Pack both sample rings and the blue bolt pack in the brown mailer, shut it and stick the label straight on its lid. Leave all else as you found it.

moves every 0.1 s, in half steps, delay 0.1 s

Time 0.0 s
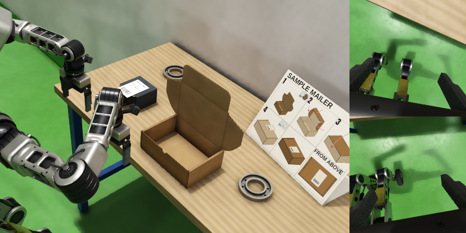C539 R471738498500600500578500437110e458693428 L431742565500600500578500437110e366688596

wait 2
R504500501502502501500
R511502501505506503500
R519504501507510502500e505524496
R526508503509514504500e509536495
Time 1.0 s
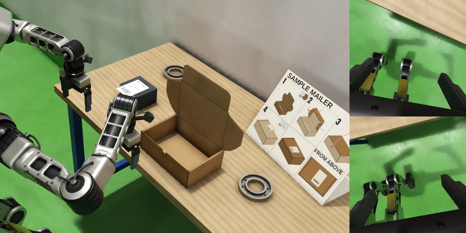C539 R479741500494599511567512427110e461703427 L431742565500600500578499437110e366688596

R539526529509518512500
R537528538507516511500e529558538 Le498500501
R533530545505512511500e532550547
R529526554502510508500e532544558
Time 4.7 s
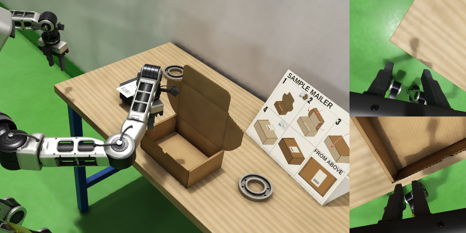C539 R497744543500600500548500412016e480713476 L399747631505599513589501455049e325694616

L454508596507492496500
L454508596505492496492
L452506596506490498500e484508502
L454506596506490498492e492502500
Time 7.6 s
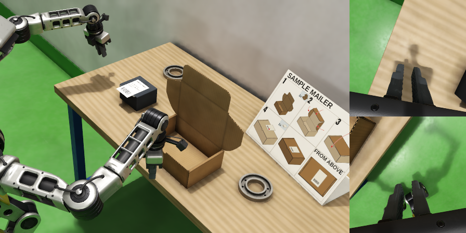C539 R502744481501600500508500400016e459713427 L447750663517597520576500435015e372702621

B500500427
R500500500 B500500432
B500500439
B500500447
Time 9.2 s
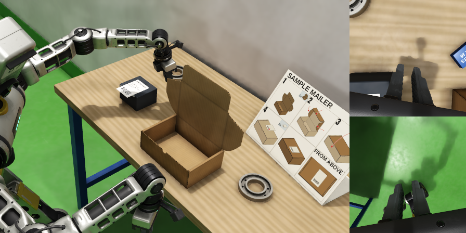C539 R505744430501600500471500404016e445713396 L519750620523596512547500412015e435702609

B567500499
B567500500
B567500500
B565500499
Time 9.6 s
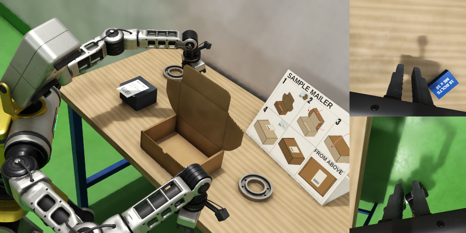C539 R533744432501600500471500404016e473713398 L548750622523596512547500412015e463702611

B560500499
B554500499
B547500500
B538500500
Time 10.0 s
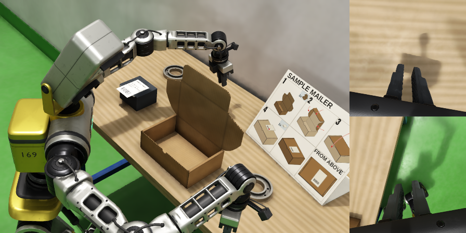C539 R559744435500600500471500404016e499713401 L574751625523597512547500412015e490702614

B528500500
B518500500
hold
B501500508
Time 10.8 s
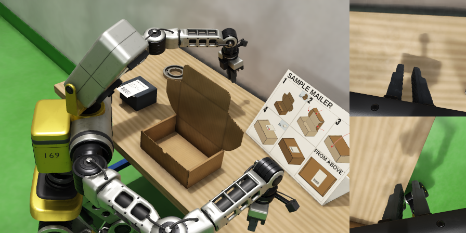C539 R577744444501600500477500403016e518713406 L580750634522597514552500415015e497702618

B501500569
B500500572
L500500500 B500500572
B500500568
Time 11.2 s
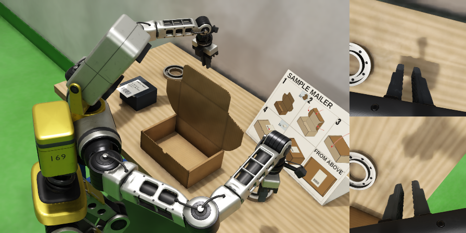C539 R587744472500600500496500400016e537713424 L552751659519597518568500427015e474702627

B500500561
L502500499 B500500550
B500500538
R501500498 L503500497 B500500523
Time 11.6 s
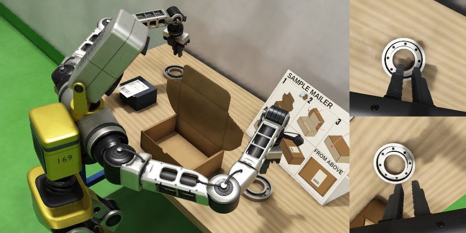C539 R591744499500600500515500401016e551713443 L523750677516597521580500440015e451702631

hold
R501500496 L503500497
hold
hold
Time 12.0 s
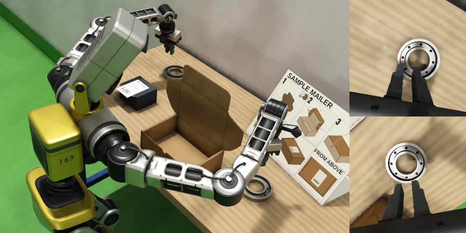C539 R591744505500600500519500402016e554713447 L516750680515597521583500444015e447702631

hold
R502532501500490500500 L513514480
R507566502500480500500 L526528460
R509590504498474501500 L529532455
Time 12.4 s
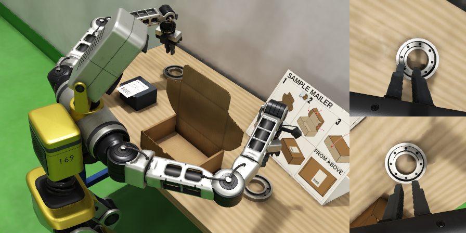C539 R592746505501600501521500402016e554714446 L517751678515597521583500444015e447702631

R510596506500470500500 L523526465
R508588506500476500500 L513514480
R507574502500484500500
R502562501500492500500 L499500498
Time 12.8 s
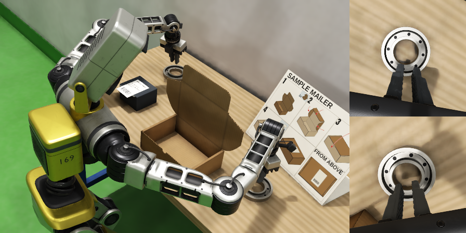C539 R594766506500600500540500408016e553721446 L522757671515597522583500444015e448704631

R500550500 L500500500
R500528500
R500510500500500500527
hold
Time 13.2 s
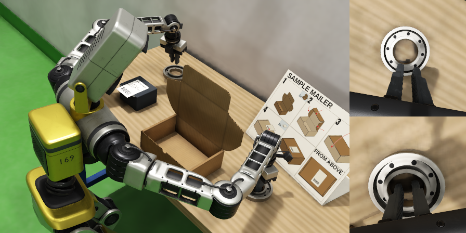C539 R594777506500600500543500410016e553725446 L522757671515597522583500444015e448704631

hold
hold
R500502500
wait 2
R499468498 L504528514
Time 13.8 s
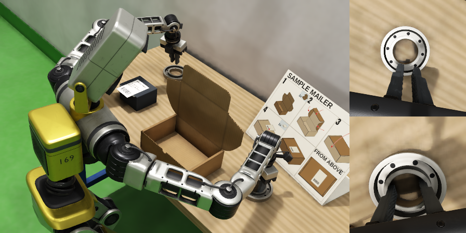C539 R594777506500600500543500410039e553725446 L522757671515597521583500444015e448704631

R496436493 L509558525
R482414478 L510570528
R461420457 L507562525
R451428441 L507554517
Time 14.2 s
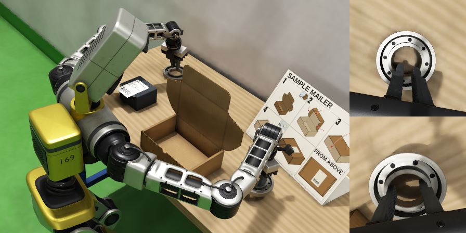C539 R591765503500600500543500410039e553722444 L524768676514597521583500444015e452709630

R447434442 L507546511
R437440451 L504528505500502500500
R425444467 L501510502500500500528
R414456495
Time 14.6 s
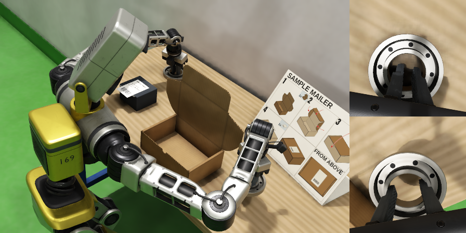C539 R579753491500600500543500410039e547717430 L525776678514597521582500443015e456715628

R411472522
R413486545 L502502499
R416494556e518492528 Le504502499
R420498563
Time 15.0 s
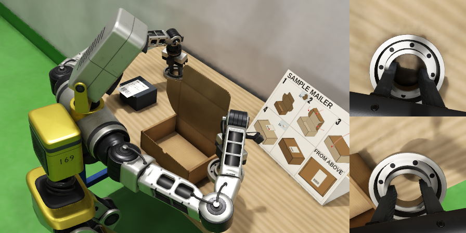C539 R560749496500600499543499410039e545716428 L525776678514597521583500444038e456715628

R423500569
R429500573
R432498577e531484576
R437498580e527472584
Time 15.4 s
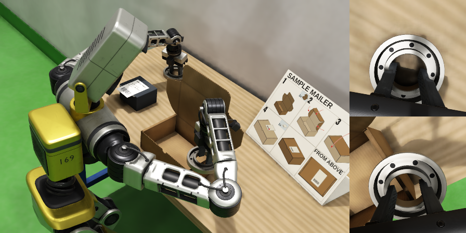C539 R544749511500600499543499410039e551715440 L525776678514597520582500443037e457715628

R440498583e523474591
R444498584
R447498581
R456498566
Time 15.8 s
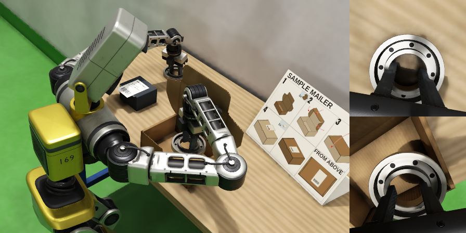C539 R532750528501600499543499410039e556711459 L525776677514597520582500443037e457715628

R468498548
R484496525
hold
L501502502502500499500
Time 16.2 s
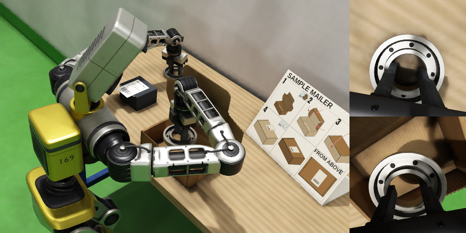C539 R526751537501600499543499410039e557710473 L525776677514597520582500443037e457715628

hold
hold
hold
hold
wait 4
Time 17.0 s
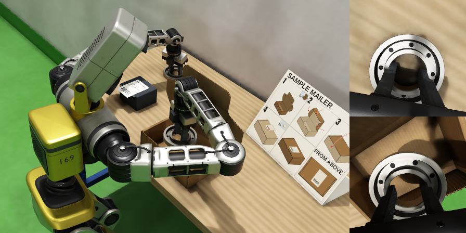C539 R526750537500600500543500410039e557710473 L525776677514597520582500443037e457715628

hold
hold
hold
hold
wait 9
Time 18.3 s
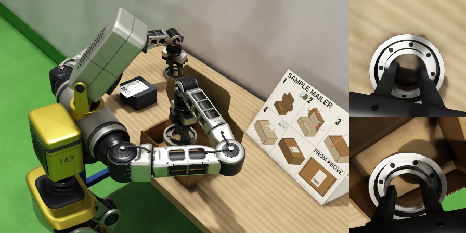C539 R526750537500600500543500410039e557710473 L525776677514597520582500443037e457715628

hold
hold
hold
hold
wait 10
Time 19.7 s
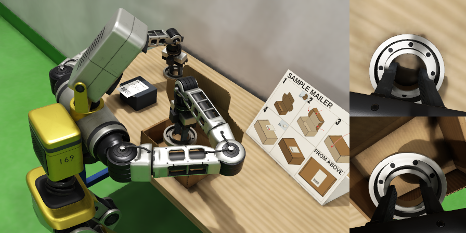C539 R526750537500600500543500410039e557710473 L525776677514597520582500443037e457715628

hold
hold
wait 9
R505522509 L496470493
R510550514 L490440480
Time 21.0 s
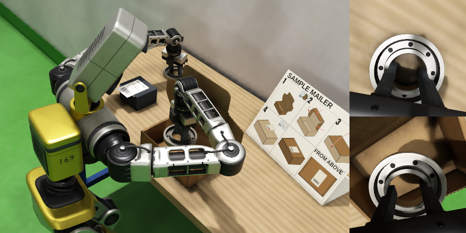C539 R526751537501600500543500410039e557710473 L525776677514597520582500443037e457715628

R506570507501500502500 L480424458
R500572500 L469432432
R498568499 L463444419
R498558499 L464452414e437464511
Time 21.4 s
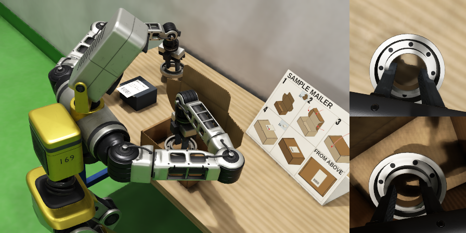C539 R528767539500600500543500410039e557718473 L520764666514597521582500443037e445707632

R499544498 L464454412
R499528498 L463454411
R498510499 L462454413
R498500499500500500490 L464456412502500499500
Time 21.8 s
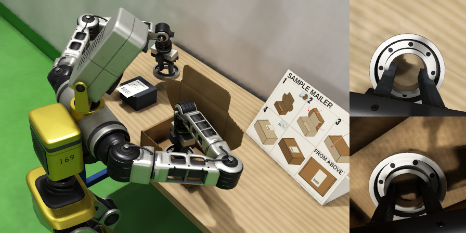C539 R528776539500600500543500410039e557724472 L512756648514597521582500443037e433701634

R498498499500500500490 L464456412
R498498501502500499490 L464454412
R499498498500500500487 L464454414e480476495
R499494498 L464456412e486474494
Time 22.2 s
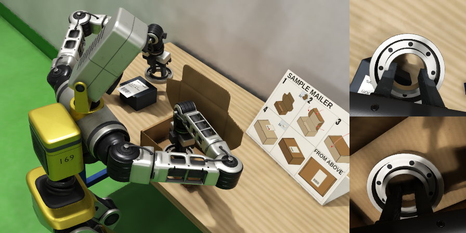C539 R527776539500600501543500410016e557724472 L504748629514597522582501443037e426698634

R499466498 L464456412e492474492
R502434499 L464456412e497472490
R505412496 L464454412
R511408489500502500504 L466456412
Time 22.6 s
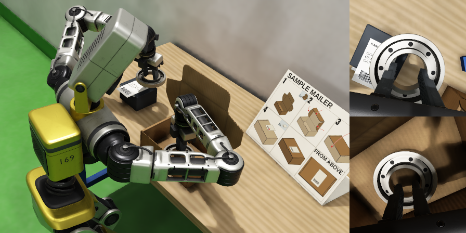C539 R528766539500600500543500410016e557720472 L496740611514597521582500443037e424693633

R520422476506508507500e500460456 L471460408
R530442465514516513506e498478424 L478466404
R541462453519522516500 L496476402501500498500
R547474446519524518505 L515488403
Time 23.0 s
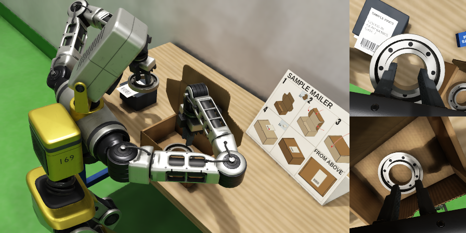C539 R533751533494600508535509407026e557713463 L490733591514597522583501444037e429685629

R550478441522524519500 L537504407e587456455
R554478440522524519505 L551516413e595464447
R553480438519526518500 L559522420e597478445
R554478440519526518506 L564526424e594490443
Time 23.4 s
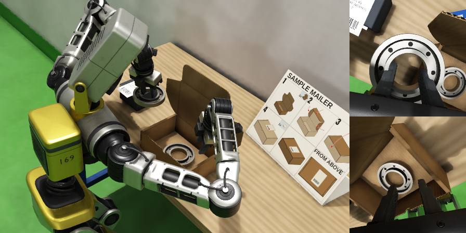C539 R544746520483595525515528405036e551715440 L498736572515596522583501444037e446676620

R557478443521524517500 L567526426e589496438
R560480446521524517505 L565526426e583502434
R564480453522526519500 L565526426e579508431
R568482461520526519500 L565528426e574514428
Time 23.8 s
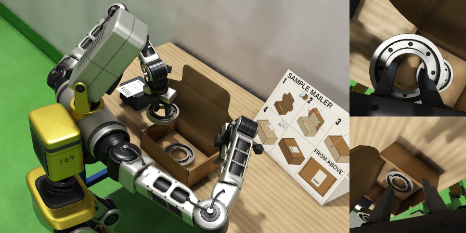C539 R556742508477587543493543410047e541716423 L511743557514596522583501444037e465676607

R574484467519526518500 L565526426e567516426
R578484473521524517505 L562524429
R582484480521524517500 L549518443
R585486485522526519503 L535512459
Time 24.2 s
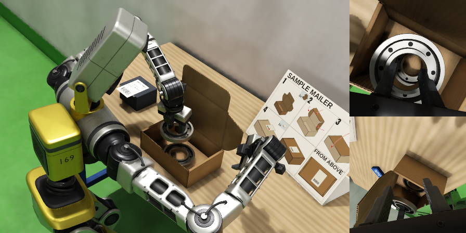C539 R573738501475575561470554421052e537716418 L524749542514596522583501444037e480679592

R588486488520526519500 L519504480
R590488488519526518503 L508498492
R588488488521526517500
R588486488521526517503
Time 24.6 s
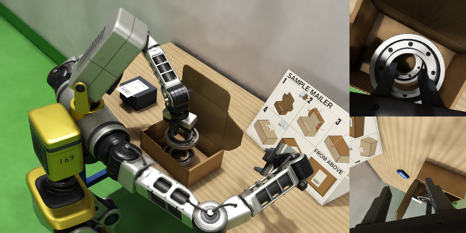C539 R592735499478561576449559438058e541718422 L528751538515596522583500444037e484682587

R588486488521524517500
R586486489519524518500
R572490489516520514500
R554492492511516509500
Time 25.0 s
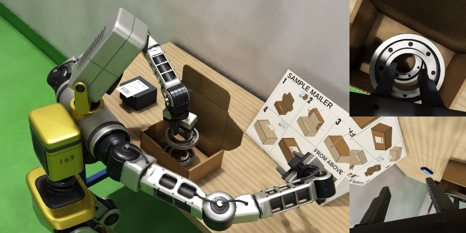C539 R610732496485546588431559458061e547720432 L528751538515596522583500444037e484682587

R528494496505508505500
R508498500502504501503
hold
hold
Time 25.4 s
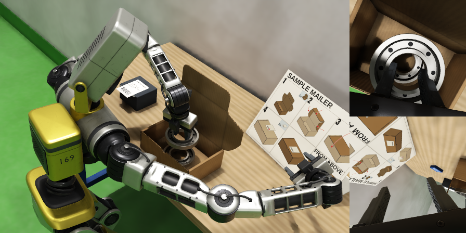C539 R616731495489542590427558464064e551719438 L528751538515596522583500444037e484682587

hold
hold
hold
hold
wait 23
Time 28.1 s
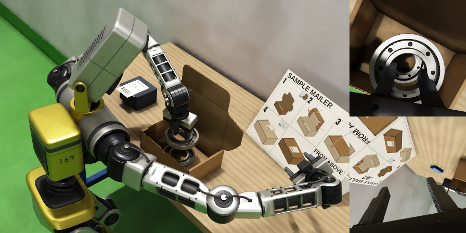C539 R616731495489542590427558464064e550719438 L528751538515596522583500444037e484682587

hold
L502518499
L503542497
L501558498
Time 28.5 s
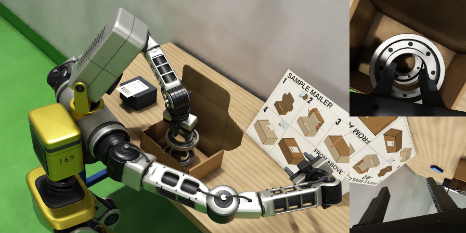C539 R616731495489542590427558464064e550719438 L528754538515596522583500444039e484682587

L499558498
L498550501
L498538501
L499528498
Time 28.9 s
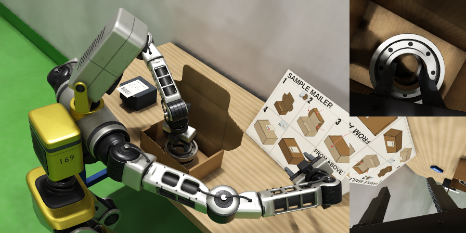C539 R616731495489542590427558464064e550719438 L528767538515596522583500444039e488689586

L498520499
L499508498
L500500500500502500490
L500496500500500500490
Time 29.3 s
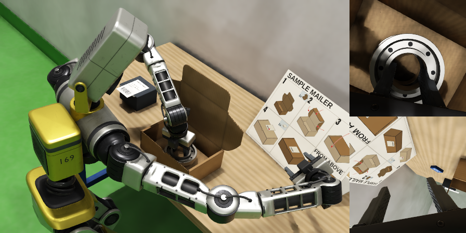C539 R616731495489542590427558464064e550719438 L528771538515596522583500444039e489691585

L498496501500500500490
L498500501500500500487
hold
hold
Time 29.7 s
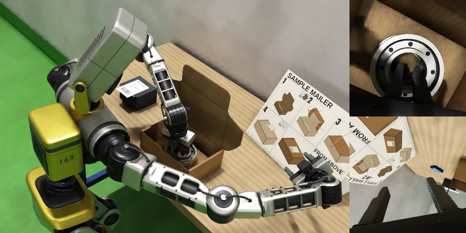C539 R616731495489542590427558464064e550719438 L528771538515597521582500443016e489691586

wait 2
L500494500
L500466500
L501436504500500500503
L492416515498498501500
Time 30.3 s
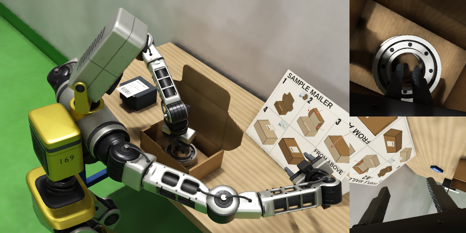C539 R616731495489542590427558464064e550720438 L528766538515597521582500443016e488690586

L479412529496496501509e460452534
L457430549495494504500
L441452566491492505509
L434466576489490505500
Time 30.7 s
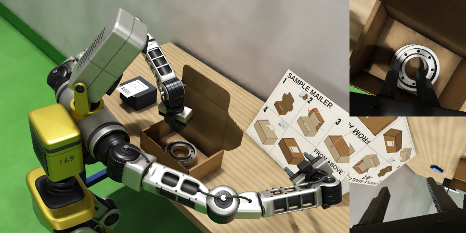C539 R616731495489542590427558464064e550720438 L522749546513597519584499446037e480681594

L435470580489490505509
L437474581489490505500
L440476585489490507509e409506577
L446478589491490506500e404510568
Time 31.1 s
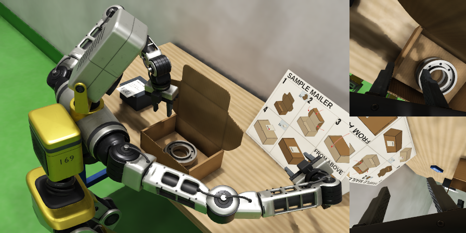C539 R616731495489542590427558464064e550720438 L508743563509599511588497452055e463680613

L451478592491490505509e403520562
L453480594489490505500e405530553
L458480597489490507511e410532543
L473484597489490507500e424532531
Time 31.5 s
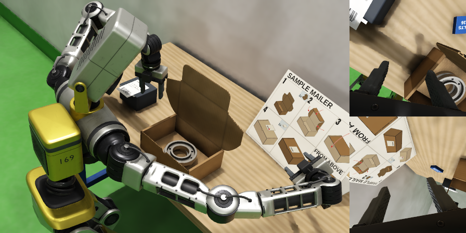C539 R615731495489542590427558464064e550719438 L498738583505600503591496459075e442684626

L490488594487488506511e445526519
L530498579487488506500e494520508
L570508558489488505507e545514498
L596520532489490507500e579506487
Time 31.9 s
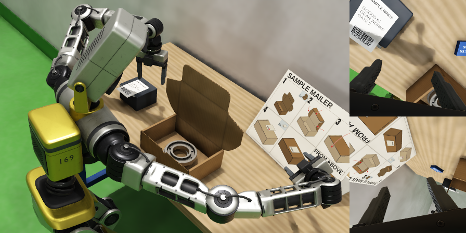C539 R615731495489542590427558464064e550720438 L500736601502600494594496467093e431690631

R502500499 L603528511491490505500
L601536491491490505500
L599542477490490503504
L597546469490490503500
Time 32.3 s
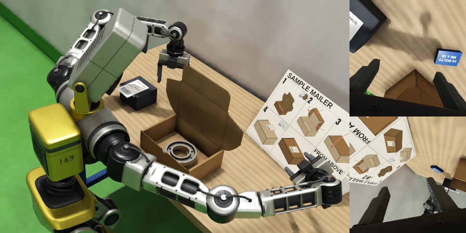C539 R616731495489542590427558464064e550720438 L520742603498599486597498474097e449692627

L596546465490490503500
L594546464490492503500
L588544466490492503503
L571536472492492502500
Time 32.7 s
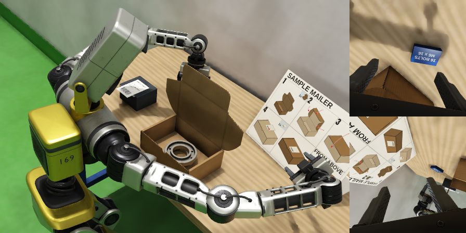C539 R616731495489542590427558464064e550719438 L540752597496597478598500481100e468699618

L552526478496494501500
L529514486
L511506493499500498500
hold
